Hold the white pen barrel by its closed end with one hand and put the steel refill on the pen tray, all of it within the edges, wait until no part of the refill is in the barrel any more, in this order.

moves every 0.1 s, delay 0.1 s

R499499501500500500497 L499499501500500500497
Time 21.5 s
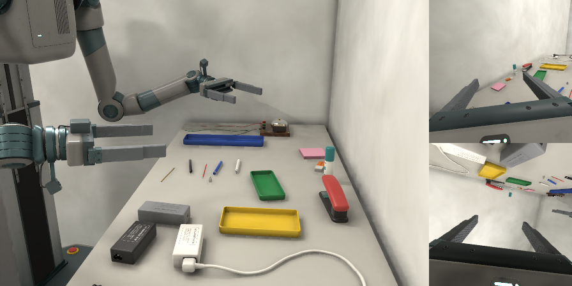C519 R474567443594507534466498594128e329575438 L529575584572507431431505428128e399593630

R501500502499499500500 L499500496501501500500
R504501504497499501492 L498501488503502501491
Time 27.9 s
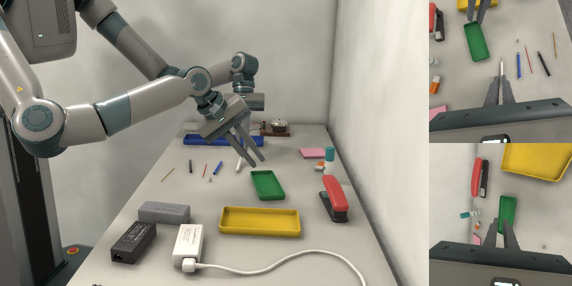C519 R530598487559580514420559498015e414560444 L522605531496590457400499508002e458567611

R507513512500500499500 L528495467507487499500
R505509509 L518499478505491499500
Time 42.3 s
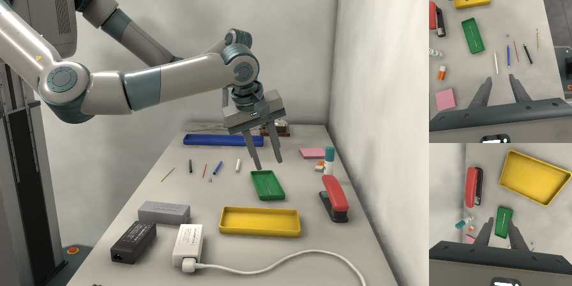C519 R535592471528591530406532492040e431542444 L517591545496593464401500511050e464561625

hold
hold
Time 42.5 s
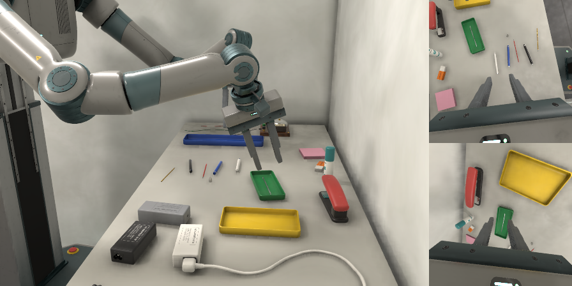C519 R535592471528591530406532492040e431542444 L517591545496593464401500511050e464561625

hold
hold
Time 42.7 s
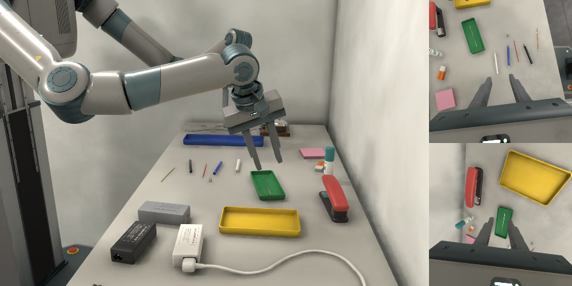C519 R535592471528591530406532492040e431542444 L517591545496593464401500511050e464561625

hold
hold
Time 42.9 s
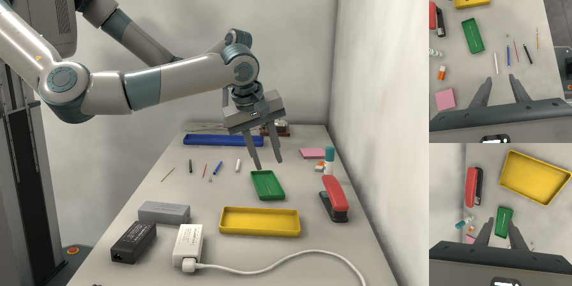C519 R535592471528591530406532492040e431542444 L517591545496593464401500511050e464561625

hold
hold
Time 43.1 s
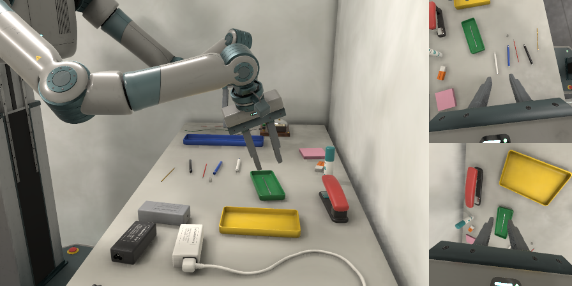C519 R535592471528591530406532492040e431542444 L517591545496593464401500511050e464561625

hold
hold
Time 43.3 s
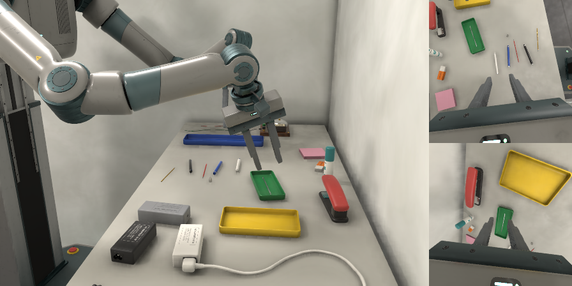C519 R535592471528591530406532492040e431542444 L517591545496593464401500511050e464561625

done
